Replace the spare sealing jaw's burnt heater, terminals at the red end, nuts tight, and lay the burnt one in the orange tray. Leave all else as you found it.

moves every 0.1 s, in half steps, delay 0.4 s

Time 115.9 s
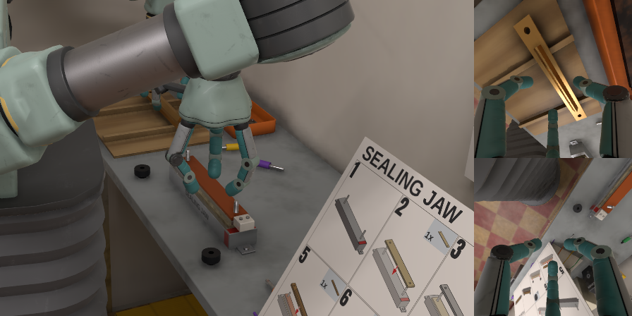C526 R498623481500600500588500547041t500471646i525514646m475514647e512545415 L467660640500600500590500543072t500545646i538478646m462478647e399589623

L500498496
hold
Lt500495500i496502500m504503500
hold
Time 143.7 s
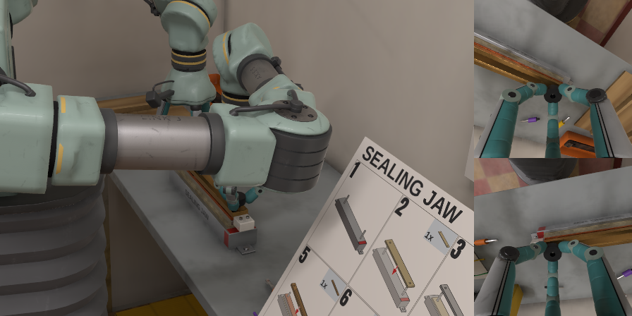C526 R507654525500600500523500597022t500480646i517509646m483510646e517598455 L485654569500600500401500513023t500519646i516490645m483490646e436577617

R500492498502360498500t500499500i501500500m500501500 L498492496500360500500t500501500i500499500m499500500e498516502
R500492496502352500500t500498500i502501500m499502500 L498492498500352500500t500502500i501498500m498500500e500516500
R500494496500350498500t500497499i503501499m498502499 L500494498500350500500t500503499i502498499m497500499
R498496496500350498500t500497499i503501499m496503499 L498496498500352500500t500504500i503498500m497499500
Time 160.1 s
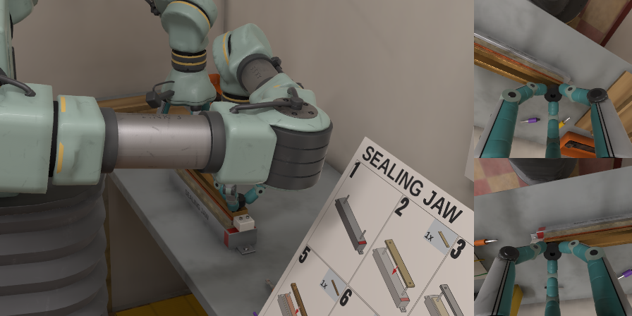C526 R507654525500600500523500597023t500480646i516510645m482509645e517597455 L485654569500600500401500514023t500519645i516490645m482491646e437575617

R500492496500352500500t500498500i502502500m497502500 L498492498500354500500t500503500i502498500m497499500
R500496496500350500500t500498500i502501500 L498498498500350500500t500503500i502498500m497499500
R498498498500352500500t500498500i502501500 L498498498500350500500i503498500
R498496498500352500500t500498500m499501500 L500498498500352500500t500503500i503498500m498499500
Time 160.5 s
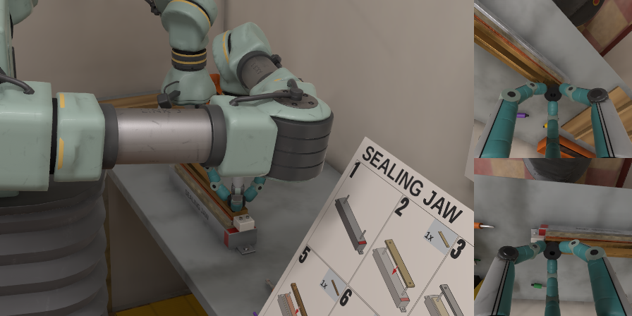C526 R507654525500600500489500599026t500478646i518510646m481509646e518595455 L485653569500600500402500479026t500521646i518490646m481489646e436576617

R498496498500352500500 L498498498500352500500t500503501i503499501m498499500
R498498496500352500500t500498500i502501500m499502500 L498498498500352500500m499499500
R498498496502352498500i502501501m498502501 L498496496500352500500e502518500
R498498496502352498500i502501501 L498496496500352500500
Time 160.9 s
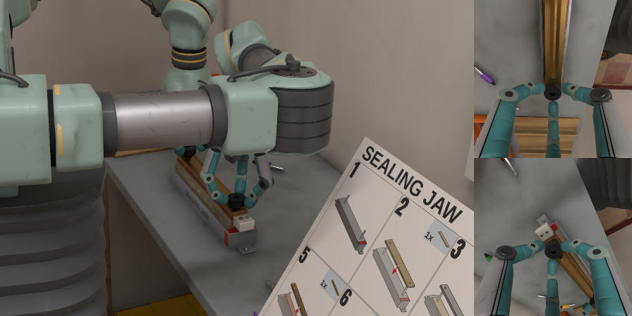C526 R507653525500600500415500553032t500476646i520512646m479511646e518587455 L485653569500600500456500410032t500524646i520488646m478488646e435580618

R498498498500352500500 L498496498500352500500
R500500498500352500500 L498500498500352500500
R498502498500352500500i501500500 L498502498500352500500i501500500
R498500498500352498500 L500502498502352500500
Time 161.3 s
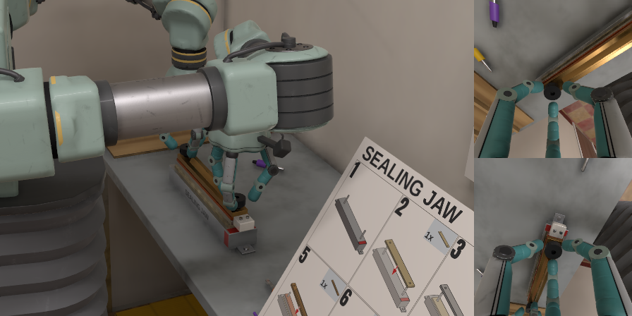C526 R507653525500600500406500466035t500474646i522513646m478512646e518580456 L485653569500600500543500410037t500527647i523487647m477487646e435585618

R498498496500360498500e497490506 L500500496500360500500
R500498496500402500500 L500498496500402500500
R500498496500450500500t500504500i496498500m504498500 L498498496500450500500t500496500i496502500m503502500
Rt500511500i490494500m511494500 Lt500488500i489506500m510506500
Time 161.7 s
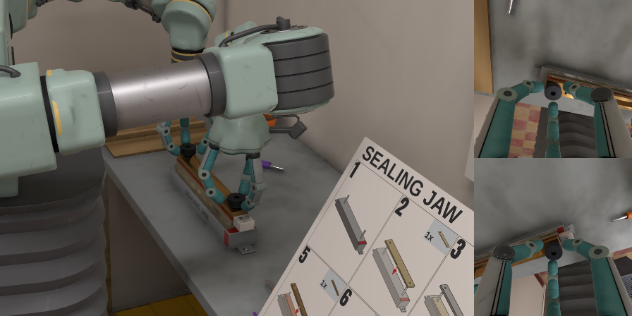C526 R507654525500600500468500405037t500474646i523513647m477513647e517576457 L485653569500600500597500478037t500527647i523487647m477487646e434589618

Rt500512500i489494500 Lt500488500m510506500
R496498496500500500500t500505499i497499499m502499499 Lt500498499i498501499m502501499
Rt500502497i494497496m508496495 Lt500493495i491505494m509505494
Rt500510493i485492489m517490489 Lt500485491i482511487m517510488
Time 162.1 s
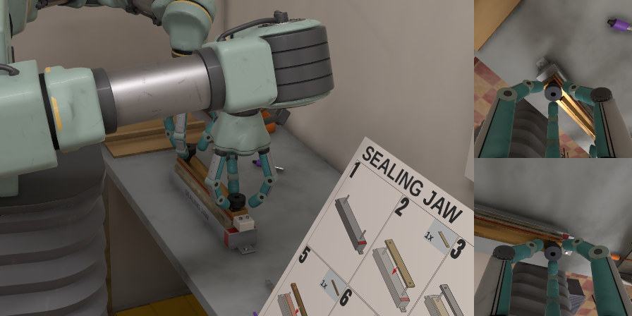C526 R507654525500600500522500402034t500474647i522512647m478512647e517574458 L485653569500600500595500532034t500524647i522488647m478488647e434592618

R498498496500506500500i484492490 L498496498500506500500t500486493i484509490m515508491
R498496496502536500500i485493492m516491491 L498494498500534500500t500488494i486509492m513507493
R498496498502568500500i486494493 L498494498500568500500
R498496498500594500500i485495493m515491492 L498494496502594500500
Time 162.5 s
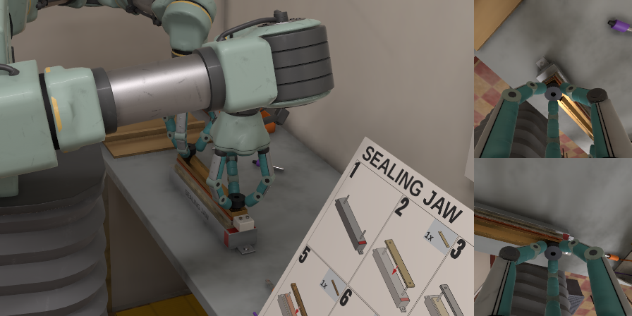C526 R507654525500600500522500403025t500480646i517509646m481511647e517574458 L485654569500600500595500532025t500521646i518490646m483491646e434592618

R498496498500602500500t500509496 L498494496502602498500i487510493
R498496498500604500500 L500494496500604498500
R498494498502604500500t500510495i483495491m515489491 L498494498500604500500t500487494i486511491m515507492
R498496498502604500500t500512495i480494490m518488490 L500494496500606500500t500488495i487511492m514506493
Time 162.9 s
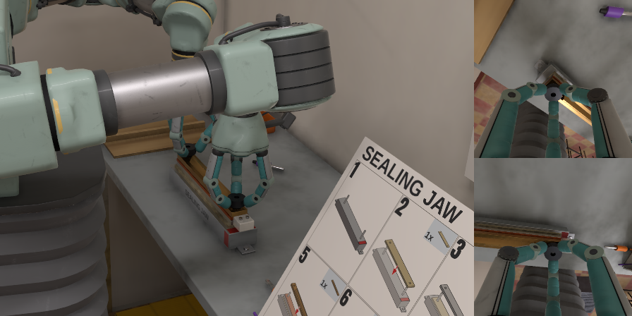C526 R507654524500600500497500400023t500481645i518507645m483511646e517575457 L485654569500600500600500508024t500520646i516489646m483492645e434592618

R498496498500604500500t500513494i478493488m520486488 L500494496500606500500t500486494i485513491m516507492
R498496498500604500500t500514493i477492487m521486487 L498494496500604500500t500488495i488511492m514506493
R496494498500604500500 L498494496500604500500t500487494i485513491m516507491
R496494498502604500500e500514500 L498494496500604500500t500485493i483514489m519508490e506476497
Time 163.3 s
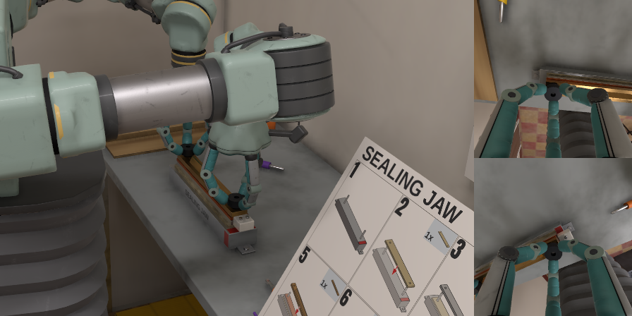C526 R507654524500600500439500421023t500481645i518508645m483511646e517578457 L485654569500600500585500447023t500520646i517489646m483491645e434589618

R498494498502600500500i476493487e502526498 L498494496500600500500t500484492i481516487m521509488
R498494498502570500500 L498494496500570500500
R498496498500536500500 Li482517487
Li483518487m522507488
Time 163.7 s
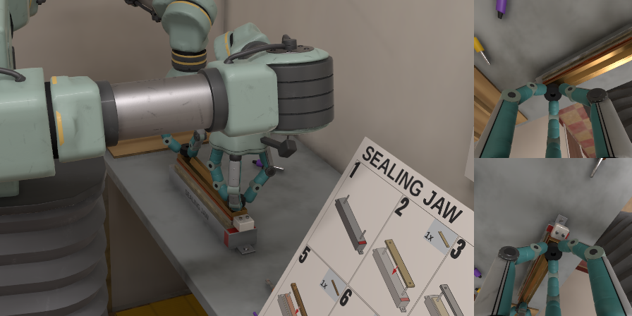C526 R507654524500600500404500472022t500481645i518507645m483510646e518581456 L485654569500600500537500407023t500519646i516489646m483492645e435586618

hold
Ri475495487m519485487
hold
Li483519487m523507488
